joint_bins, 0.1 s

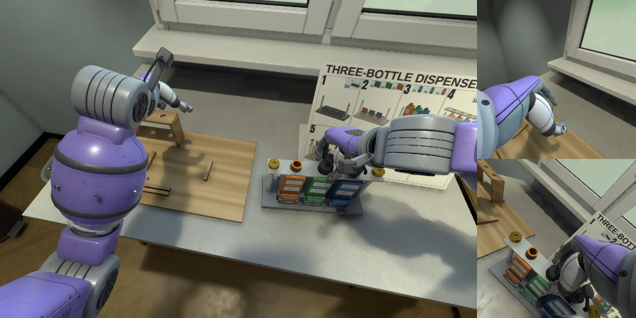R joints 111 64 -113 130 36 -56 75, 439 -183 157, 0 1 -100, 98 19 0, 39, tips 14 20 124, 23 74 125, 7 74 126, -10 40 66. L joints 41 13 -11 126 1 -92 72, 538 157 244, 44 -44 -78, -71 -71 0, 27, tips 15 -18 124, 15 -76 126, 7 -44 74, -10 -40 66. Torso joints 457. Base. Head 3 54. Camera 147 4 574, 58 3 -81, 5 -100 0

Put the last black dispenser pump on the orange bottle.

130 130 127 127 132 134 118 104 128 128 128 128 128 128 128 128 128 128 128 128 126 133 130 127 133 132 122 73 128 128 128 128 128 128 128 128 128 128 128 128 128 128 128 128 128 128
